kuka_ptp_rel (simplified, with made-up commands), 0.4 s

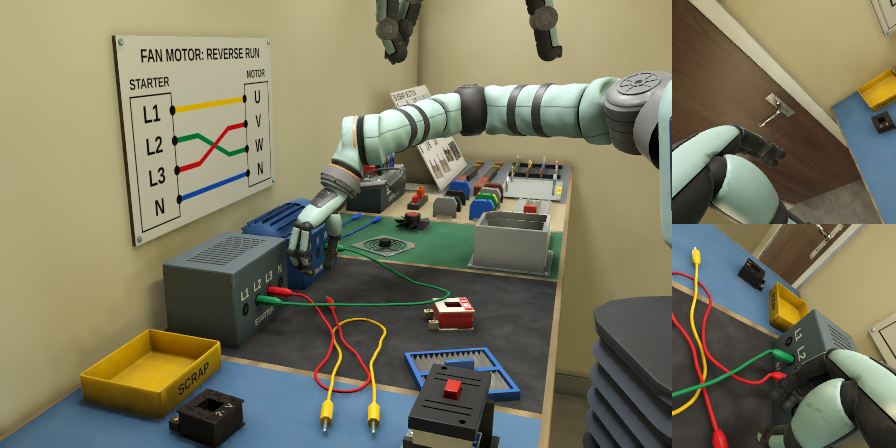R joints 74 67 -65 101 91 -58 34, 569 -189 76, 1 0 -100, 81 59 0, 22, tips 13 22 105, 20 56 105, 5 57 105. L joints 134 95 -88 106 131 -101 71, 467 310 392, 0 0 -100, -100 0 0, 80, tips 13 6 105, 18 -86 105, 3 -86 105. Torso joints 220. Base. Camera 558 702 391, -2 -96 -27, -100 2 -1

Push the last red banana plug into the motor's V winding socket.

R: PTP_REL {A1 0.68, A2 0.41, A3 -2.73, A4 7.59, A5 -14.75, A6 -11.73, A7 38.44}
R: GRIP(21.7)
